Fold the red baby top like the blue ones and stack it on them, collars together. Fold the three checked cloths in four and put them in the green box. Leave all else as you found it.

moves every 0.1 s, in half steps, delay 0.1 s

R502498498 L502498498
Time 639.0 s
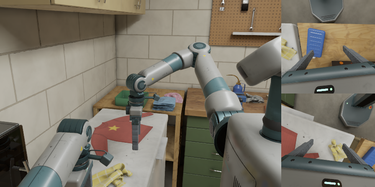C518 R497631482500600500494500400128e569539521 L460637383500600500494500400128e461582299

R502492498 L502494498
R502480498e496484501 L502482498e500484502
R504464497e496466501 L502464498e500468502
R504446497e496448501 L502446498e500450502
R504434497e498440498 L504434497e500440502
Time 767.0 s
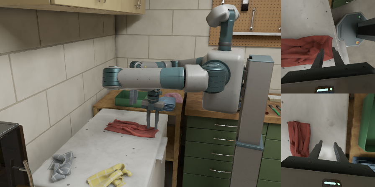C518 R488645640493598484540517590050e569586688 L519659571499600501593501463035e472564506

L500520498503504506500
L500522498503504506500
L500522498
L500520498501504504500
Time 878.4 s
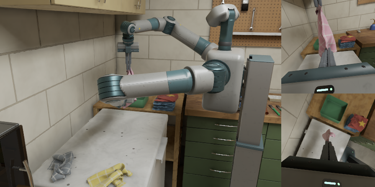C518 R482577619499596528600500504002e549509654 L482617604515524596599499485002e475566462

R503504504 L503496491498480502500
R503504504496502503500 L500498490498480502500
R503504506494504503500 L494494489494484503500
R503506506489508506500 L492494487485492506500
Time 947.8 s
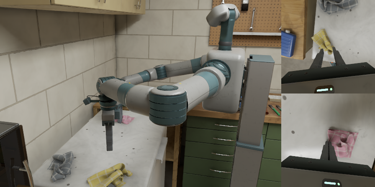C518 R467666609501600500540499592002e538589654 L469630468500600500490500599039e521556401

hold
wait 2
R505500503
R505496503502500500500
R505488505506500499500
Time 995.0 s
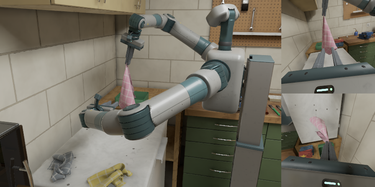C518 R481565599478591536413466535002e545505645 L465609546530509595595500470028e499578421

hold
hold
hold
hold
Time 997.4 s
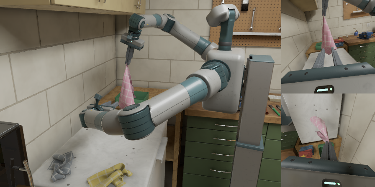C518 R481565599478591536413466535002e545505645 L465609546530509595595500470028e499578421

hold
R502496502500494500500 L505498503
R500494500500486500500 L507498507
R498492498500478500500 L508498511
R496490499500470500500 L508498515502502500500
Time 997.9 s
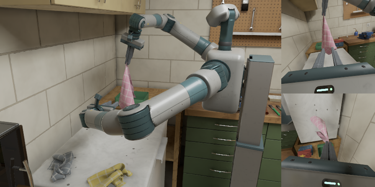C518 R481564599477591535411466531002e545505645 L466609547530509595595500470028e499578421

R493488497500464500500 L509498517
R491488497500458500500 L511498517502502500503
R491488497500456500500e510506527 L511498519502500500500
R491488495498456500500 L511498519
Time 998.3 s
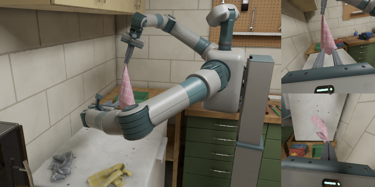C518 R479563599470591529407466511002e547506649 L467609549531508595595500469031e498579422

R493486495498456500500 L511498519502500500500
R493488495498456500500 L511498519
R493488495500454500500 L511498519502502500500
R491490497500456500500 L511498519
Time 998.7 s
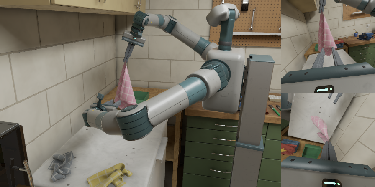C518 R477561598464591520407466487002e549507654 L468609552531506595595500469031e498580424

R491490495500456502500 L511498517502502498500
R493490495500456502500 L511498517
R493490495500454502500 L511498519504500499500
R495490495500454500500 L511498519
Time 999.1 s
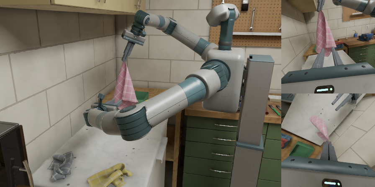C518 R475560597459591510414466463002e550510659 L469609555532505595595499468031e497581425

R493492497498456500500 L511500519502500500500
R493492495498456500500 L511498517e490504514
R493492495500456500500 L511498517502502500500e490504514
R493494495500456500500 L511498517502500500500e490502514
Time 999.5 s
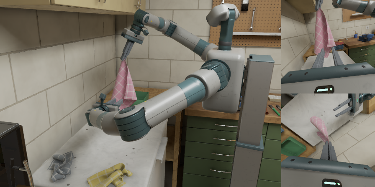C518 R474559596458591499426466442002e551514663 L471609558532504595595500468031e496582427

R493492495500456500500 L509500517502500500500
R495494495500456500500 L509498517
R495494495500456500500 L511498517502500500500
R495494495500458500500 L511498517
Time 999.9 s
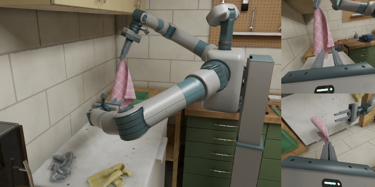C518 R472558595460591488444466425002e551518666 L472609561532503595595500468031e495582428

R493494495498458500500 L511498517
R493494495498456500500 L511498517
R493494495500456502500 L511498517502500500500
R495494495500456502500 L511498517
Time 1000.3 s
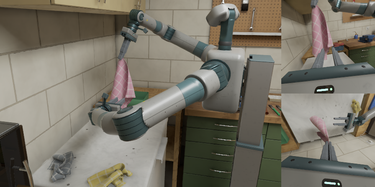C518 R470557594465591478464465413002e550523667 L473609563532502595595500468031e494583430

R495494493500456502500 L511498517
R495494493500456500500 L511498517
R497498494500460500500 L510498515502500500500
R497496496500464500500 L508498515
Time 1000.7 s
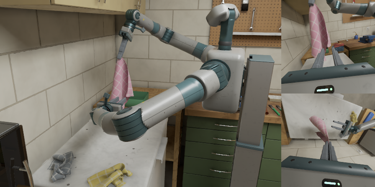C518 R469556592471591470488466407002e548526666 L475609566532501595595500468031e493585431

R497498496500470500500 L508498511
R500498498500478500500 L507498509
R502498498500486500500
hold
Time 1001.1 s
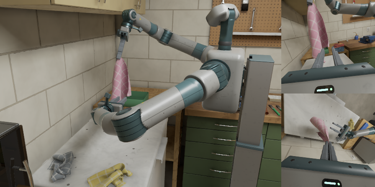C518 R468556592477591466504465406002e545529664 L475609568532500595595500468031e493586432

hold
hold
hold
L502498502
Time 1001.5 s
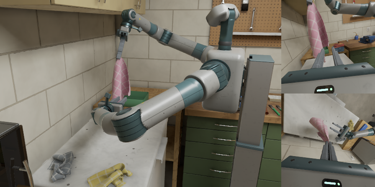C518 R468556591477591465506466406002e545529663 L475609568532500595595500468031e493586432

R505498503
hold
hold
hold
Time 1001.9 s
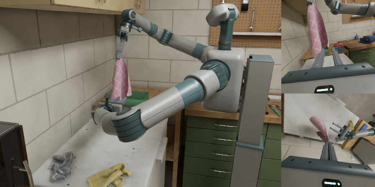C518 R468556592477591465505466406002e545529663 L475609568532500595595500468031e493586432

hold
hold
hold
hold
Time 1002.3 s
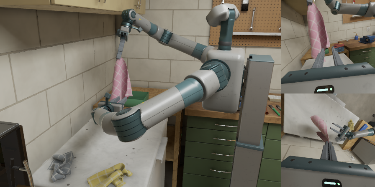C518 R468556592477591465505466406002e545529663 L475609568532500595595500468031e493586432

hold
hold
hold
hold
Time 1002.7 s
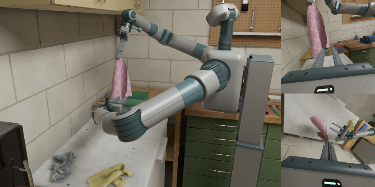C518 R468556592477591465505466406002e545529663 L475609568532500595595500468031e493586432

hold
hold
hold
hold
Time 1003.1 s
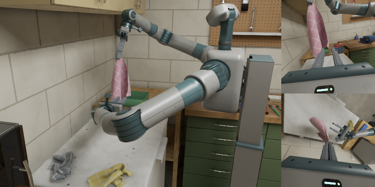C518 R468556592477591465505466406002e545529663 L475609568532500595595500468031e493586432

hold
hold
hold
hold
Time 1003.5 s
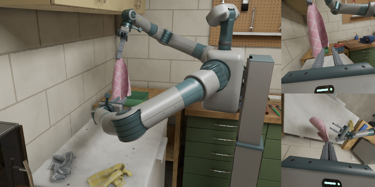C518 R468556592477591465505466406002e545529663 L475609568532500595595500468031e493586432

hold
hold
hold
hold
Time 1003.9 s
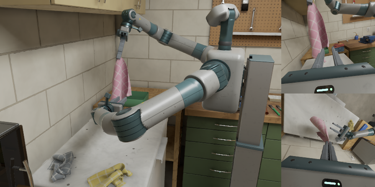C518 R468556592477591465505466406002e545529663 L475609568532500595595500468031e493586432

hold
hold
hold
hold
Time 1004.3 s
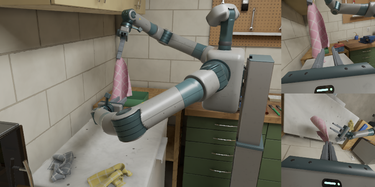C518 R468556592477591465505466406002e545529663 L475609568532500595595500468031e493586432

hold
hold
hold
hold
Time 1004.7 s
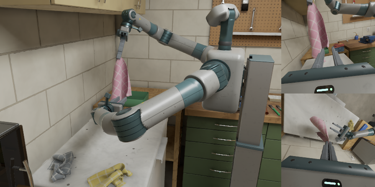C518 R468556592477591465505466406002e545529663 L475609568532500595595500468031e493586432

hold
hold
hold
hold
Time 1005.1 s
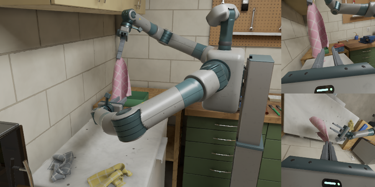C518 R468556592477591465505466406002e545529663 L475609568532500595595500468031e493586432

hold
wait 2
L505498505
L506498513500502500500
L507496521500504500500
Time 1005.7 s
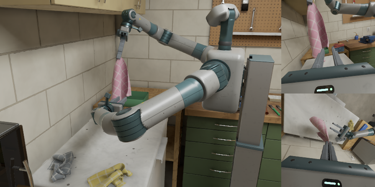C518 R468556592477591465505466406002e545529663 L475609568532500595595500468031e493586432

L509496529500506500500
L512496535500508500500
L512498537500508500500
L514496538500508500500
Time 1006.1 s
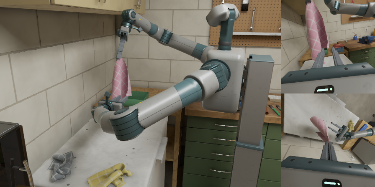C518 R468556592477591465505466406002e545529663 L477609573536500593593500464031e491587436

L514496536500506500500e478500538
Re499494496 L514496536500506500500
L514498534500506500500
L514498534
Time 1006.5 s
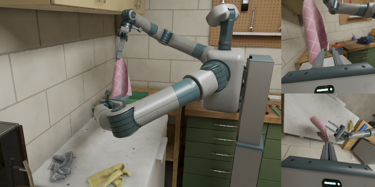C518 R468556592477591465505466406002e545529663 L478609579539500592592499461031e487587442

L515498532500504502500
L515498530
L515498530500504500500
L515498528
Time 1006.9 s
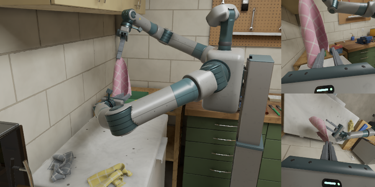C518 R468556592477591465505466406002e545528664 L480609584542500591591500458031e485588446

L514498524498504500500
L513498520
L510498515
hold
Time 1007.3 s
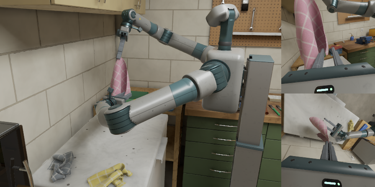C518 R468556592477591465505466406002e545528664 L482609588544500590590500456031e484588450

hold
hold
hold
hold
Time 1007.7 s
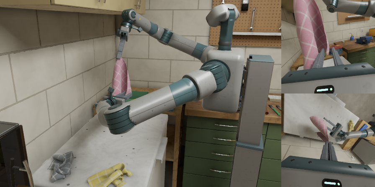C518 R468556592477591465505466406002e545528664 L482609589544500590590500456031e483589451

hold
hold
hold
hold
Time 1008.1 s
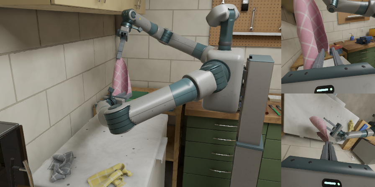C518 R468556592477591465505466406002e545528664 L482609589544500590590500456031e483589451

hold
hold
hold
hold
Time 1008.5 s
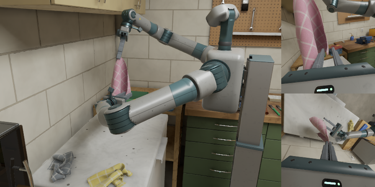C518 R468556592477591465505466406002e545528664 L482609589544500590590500456031e483589451

hold
hold
hold
hold
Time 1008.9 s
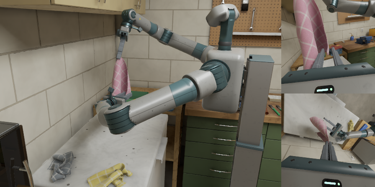C518 R468556592477591465505466406002e545528664 L482609589544500590590500456031e483589451

hold
hold
hold
hold
